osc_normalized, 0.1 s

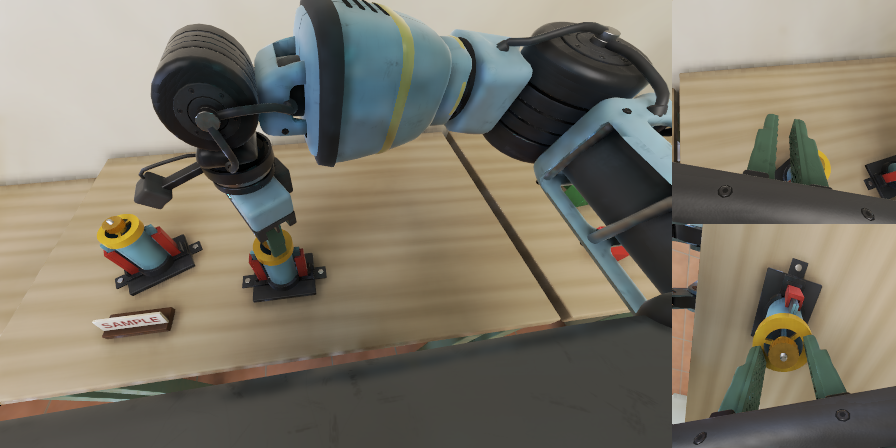R 397 55 140, 0 -1 -100, 87 49 -1, 37. L 477 369 257, 75 -36 -55, -43 -90 0, 13. Base. Head -8 54. Camera 185 -11 446, 58 -9 -81, -15 -99 0

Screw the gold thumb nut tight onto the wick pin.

[0.000, 0.000, 0.000, 0.000, 0.000, 0.356, 0.32, 0.000, 0.000, 0.000, 0.000, 0.000, 0.000, 0.77, 0.000, 0.000, 0.000, 0.000, 0.000]
